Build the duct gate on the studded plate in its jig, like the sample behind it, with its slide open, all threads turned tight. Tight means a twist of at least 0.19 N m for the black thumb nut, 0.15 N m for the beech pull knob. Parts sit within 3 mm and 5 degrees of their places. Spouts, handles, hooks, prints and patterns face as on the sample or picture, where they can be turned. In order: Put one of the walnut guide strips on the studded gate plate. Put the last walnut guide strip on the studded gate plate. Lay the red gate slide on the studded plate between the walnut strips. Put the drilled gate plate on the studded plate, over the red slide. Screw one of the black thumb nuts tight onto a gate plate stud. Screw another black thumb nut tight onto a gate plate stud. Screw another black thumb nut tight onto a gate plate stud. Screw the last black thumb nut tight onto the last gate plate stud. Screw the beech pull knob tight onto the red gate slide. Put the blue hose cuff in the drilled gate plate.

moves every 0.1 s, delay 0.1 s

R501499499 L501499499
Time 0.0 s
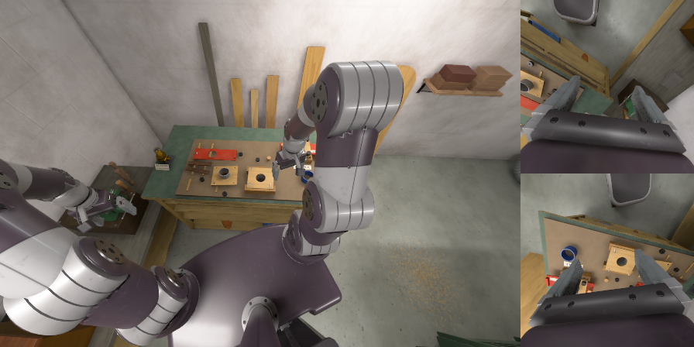C557 R526648344501600499407500463094e530535302 L375648299500600500408500462094e413542268

B503500495
B509499484
B518497468
B527496452
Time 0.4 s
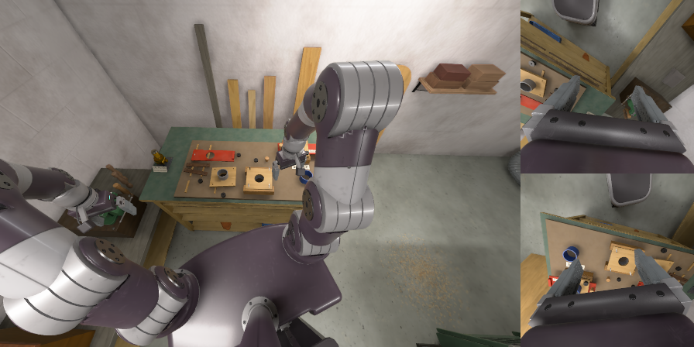C557 R526647345501600500407500463094e529535303 L375648299500600500408500462094e413542268

B534494439
B538493431
B540493427
R502500500 B540493428
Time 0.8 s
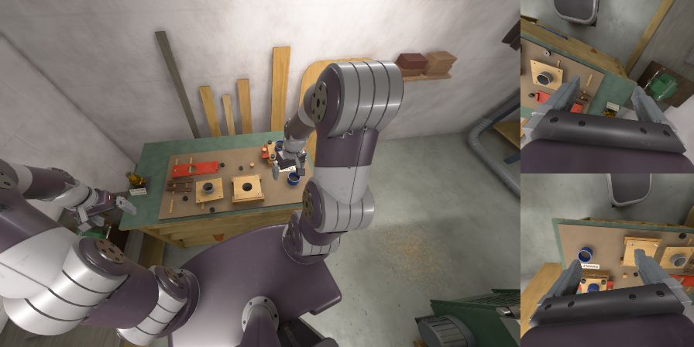C557 R526648344501600499407500463094e529535301 L375648299500600500408500462094e414542264

B537493432
B532494441
B525496453
B517498469
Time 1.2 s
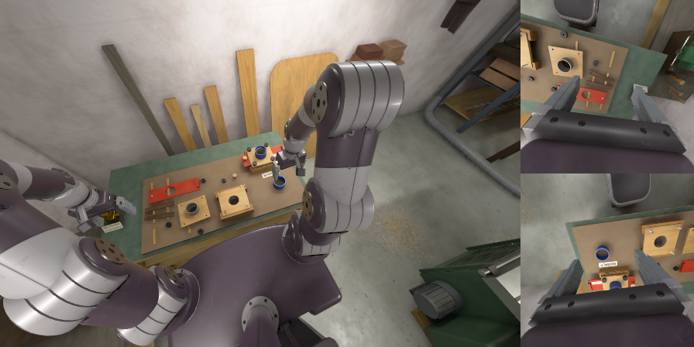C557 R526648343501600499407500463094e529535300 L375648298500600499408500462094e414541264

B508499486
hold
hold
hold
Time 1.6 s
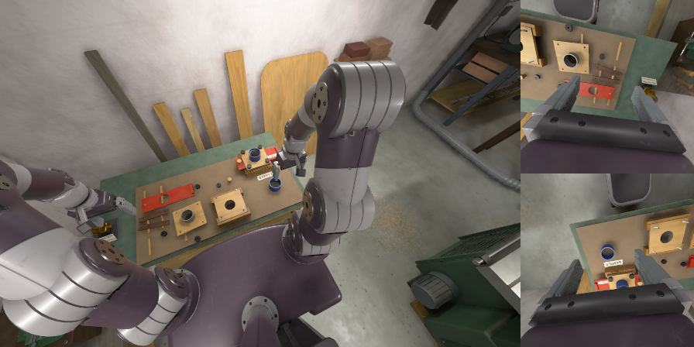C557 R526648343500600499407500463094e530535301 L375648298500600499408500462094e414541267

hold
hold
R501501501 L501501501
R501505499e500506499 L501505499e500505500
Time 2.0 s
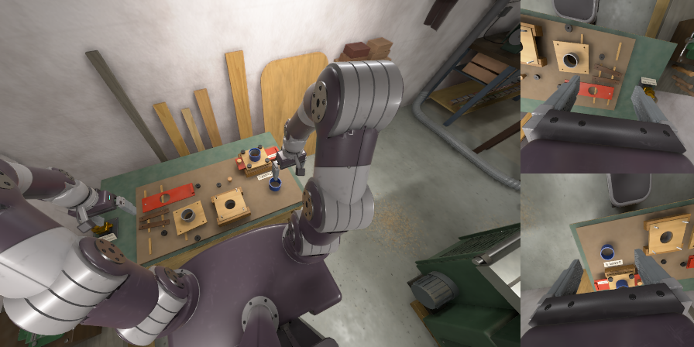C557 R526648344501600499407500463094e530535302 L375648299500600499408500462094e413542268

R501511498e500513499 L501511497e500513499
R501518498e500519499 L501518497e501520499
R500524499e500523502 L500523499e499523501
R500527499e499524504 L500527500e497524502
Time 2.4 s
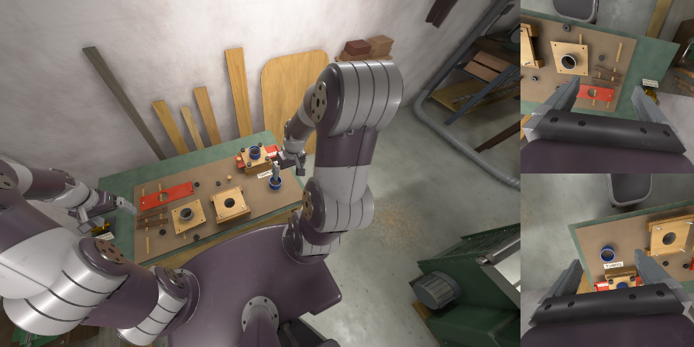C557 R526648344501600499407500463094e530534303 L375649299500600500408500462094e413540269

R500525500e500523503 L501525500e498523502
R501522499e500521501 L501521500e500522500
R501520499e500521499 L501519499e501521499
R501521498e500522500 L501521498e500522500
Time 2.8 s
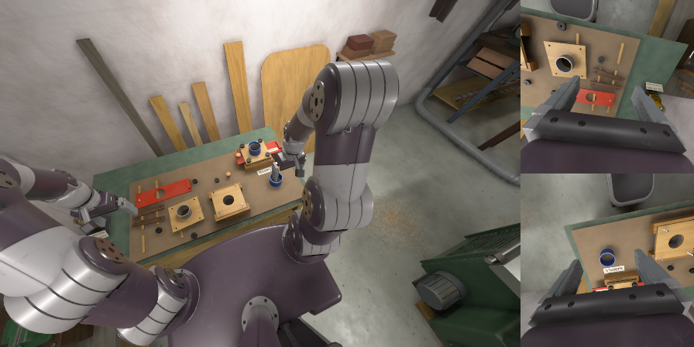C557 R526650344501600499407500463094e530535304 L375650299500600500408500462094e412541269

R501521499e500522500 L501521498e500522500
R501521499e500522500 L500522499e500522500
R501521499e500522499 L500521500e500522500
R500521499e500522499 L501520499e500522500
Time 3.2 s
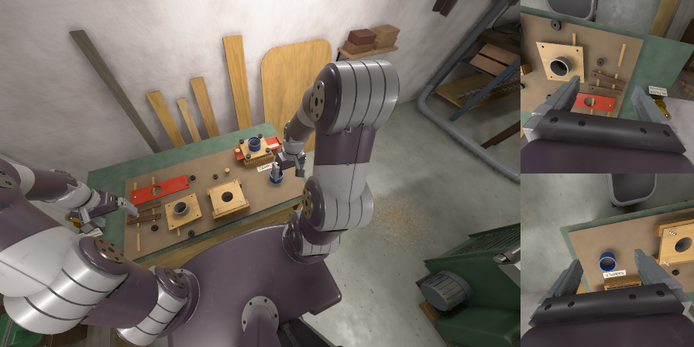C557 R526650344501600499407500463094e530535304 L375650299500600500408500462094e412541269

R500520499e500521499 L501519499e501521500
R501517499e500520497 L501517499e502520499
R501512499e501517494 L501512499e503517498
L501505499
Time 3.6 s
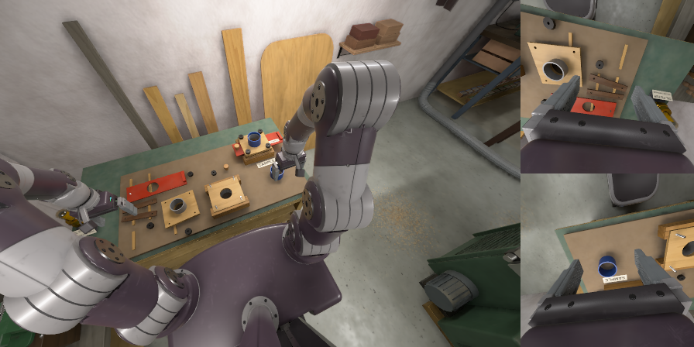C557 R526649344501600499407500463094e530535303 L375649299500600500408500462094e413541269

hold
hold
hold
hold
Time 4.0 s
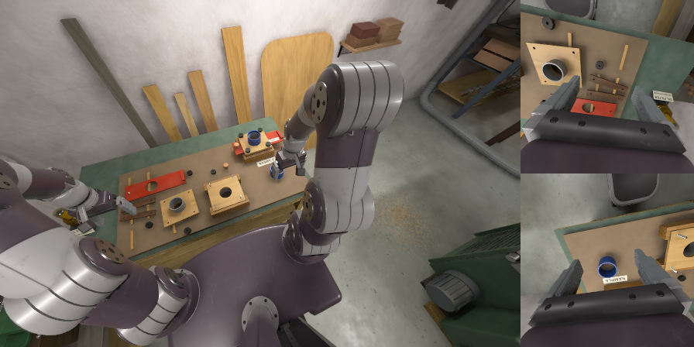C557 R526648344501600499407500463094e530535302 L375648299500600500408500462094e413541268

L498506503500495500460
L496514506500488500460
L495521510500476500460
L493524512500464500481
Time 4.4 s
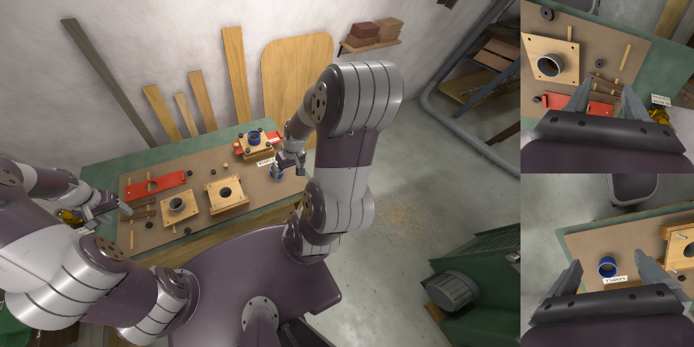C557 R526648344501600499407500463094e530535302 L374652301500600499413500451054e411543270

L493527513500457500500
L493528514501454501500
L493529514501452501500
L493528513501453501500
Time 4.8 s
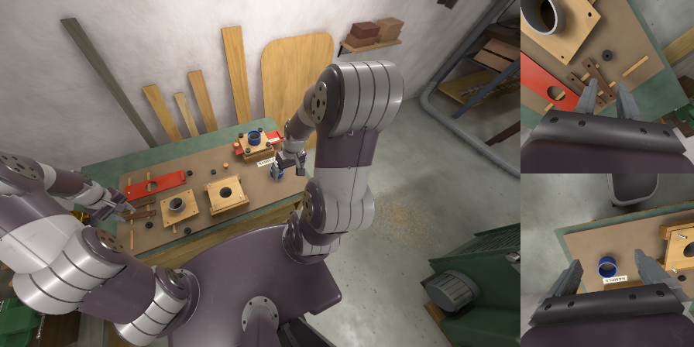C557 R526648344501600499407500463094e530535302 L371664306500600499458500409036e405551277

L493525512501458501500
L494521511501465501500
L496517508501476500500
L497514506500486500500
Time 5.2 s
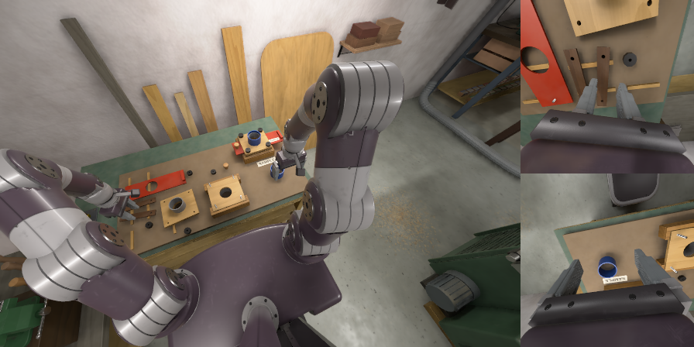C557 R526648344501600499407500463094e530535302 L368674311500600500513500401036e399560283

L498510503500494500500
L499507502
L500504500
L501502500
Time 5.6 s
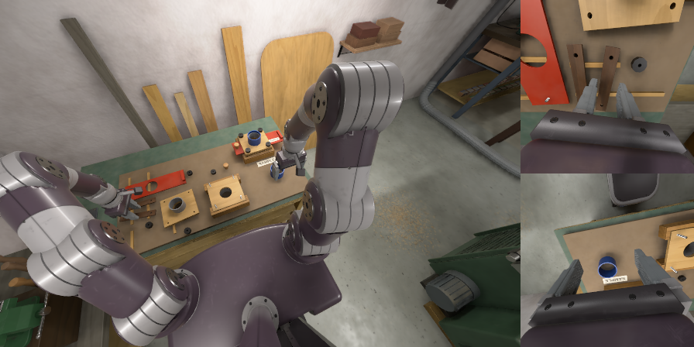C557 R526648344501600499407500463094e530535302 L367678313500600499521499402036e397564286

hold
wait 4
L501499498
hold
hold
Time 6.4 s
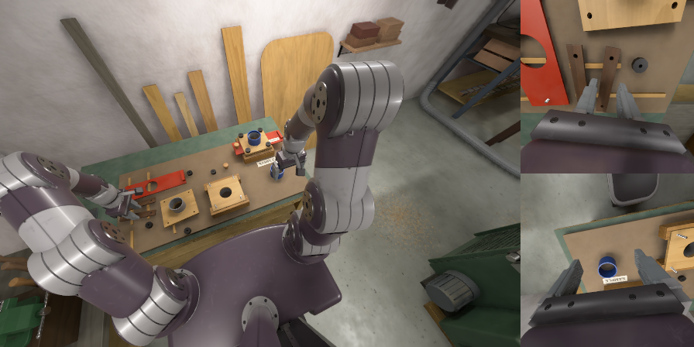C557 R526648344501600499407500463094e530535302 L367679313500600500521500402036e397565286

hold
L501503500500499500500
L501508500
L501512500
L501512500
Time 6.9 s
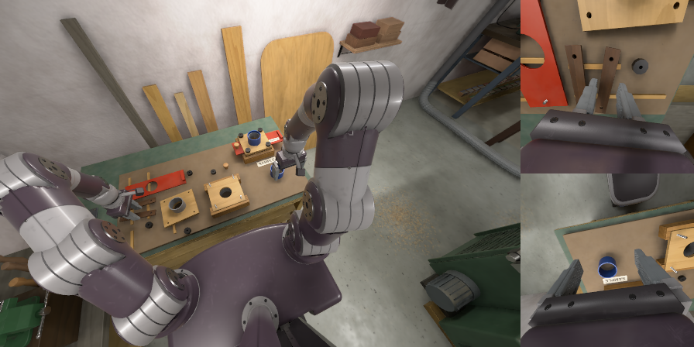C557 R526648344501600499407500463094e530535302 L367681313500600500522499402036e397566287

L501511499
L500509499
L500504499
hold
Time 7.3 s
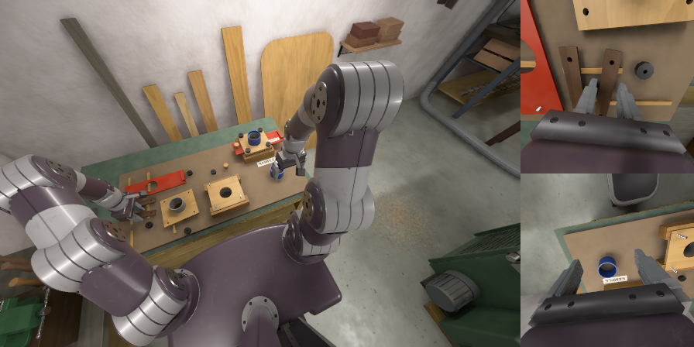C557 R526648344501600499407500463094e530535302 L367686313500600500522499402036e395569288

hold
L501499500500500501464
hold
hold
